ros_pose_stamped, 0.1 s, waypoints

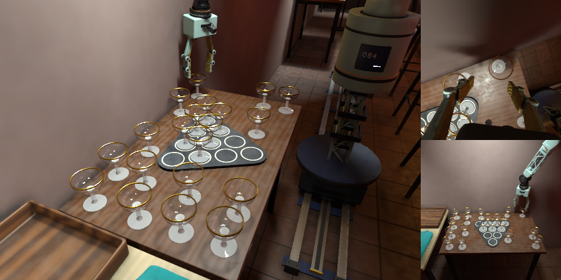R 482 -713 160, -3 -8 -100, -88 47 -1, 106. Base. Camera 1615 -165 647, -75 -33 -57, -40 92 0
pose: {position: {x: 0.4823, y: -0.7125, z: 0.1601}, orientation: {x: 0.513, y: -0.857, z: 0.025, w: 0.034}}
gripper: {position: 0.1059}
base: {forward: 0.0000, left: 0.0000, turn_left: 0.000}

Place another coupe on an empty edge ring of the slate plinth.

pose: {position: {x: 0.4394, y: -0.7404, z: 0.1544}, orientation: {x: 0.563, y: -0.824, z: 0.032, w: 0.049}}
base: {forward: 0.0003, left: 0.0000, turn_left: 0.000}
